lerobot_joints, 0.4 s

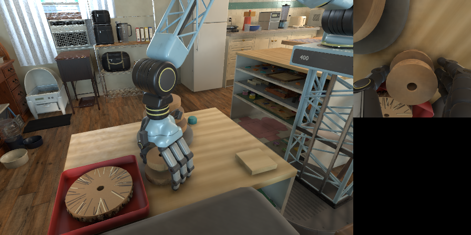R joints 13 61 25 83 -33 43 -93, 827 35 24, 0 0 -100, -47 88 0, 117, tips 0 -70 177, 30 71 179, 0 71 179, -30 72 179. Torso joints 546. Base. Camera 962 481 431, -34 -82 -46, -91 40 -3
{"j1.pos": 13.1, "j2.pos": 61.1, "j3.pos": 24.9, "j4.pos": 83.4, "j5.pos": -32.9, "j6.pos": 42.9, "j7.pos": -93.1, "grip.pos": 77, "thumb_x.pos": 0.0, "thumb_y.pos": -69.7, "thumb_z.pos": 177.5, "index_x.pos": 30.3, "index_y.pos": 71.2, "index_z.pos": 179.1, "middle_x.pos": 0.0, "middle_y.pos": 71.0, "middle_z.pos": 179.1, "ring_x.pos": -30.3, "ring_y.pos": 71.9, "ring_z.pos": 179.1, "t1.pos": 546.4, "forward.pos": 0.0, "left.pos": 0.0, "turn_left.pos": 0.0}

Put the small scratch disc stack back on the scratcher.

{"j1.pos": 13.2, "j2.pos": 60.4, "j3.pos": 25.0, "j4.pos": 83.6, "j5.pos": -32.7, "j6.pos": 43.3, "j7.pos": -93.1, "grip.pos": 68, "thumb_x.pos": 0.0, "thumb_y.pos": -61.2, "thumb_z.pos": 177.7, "index_x.pos": 30.3, "index_y.pos": 64.4, "index_z.pos": 179.3, "middle_x.pos": 0.0, "middle_y.pos": 64.1, "middle_z.pos": 179.3, "ring_x.pos": -30.3, "ring_y.pos": 65.1, "ring_z.pos": 179.3, "t1.pos": 546.4, "forward.pos": 0.0, "left.pos": 0.0, "turn_left.pos": 0.0}
